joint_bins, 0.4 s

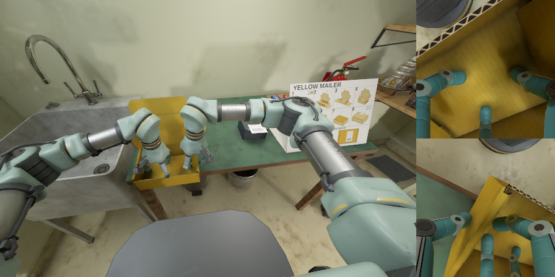R joints 87 18 -90 100 -123 99 142, 467 -5 45, 0 12 -99, 1 99 12, 25, tips 0 -29 145, 16 10 140, -11 9 139. L joints 76 31 -79 105 -142 119 123, 476 122 16, 1 1 -100, 0 100 1, 66, tips 0 46 146, 33 -19 144, -34 -19 145. Torso joints 281. Base. Head -9 43. Camera 104 -14 521, 72 -11 -69, -15 -99 0

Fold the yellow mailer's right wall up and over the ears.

128 128 128 128 128 128 128 85 128 121 131 136 133 130 121 132 131 128 128 128 128 128 128 128 137 128 128 128 128 128 128 128 128 128 128 128 128 128 128 128
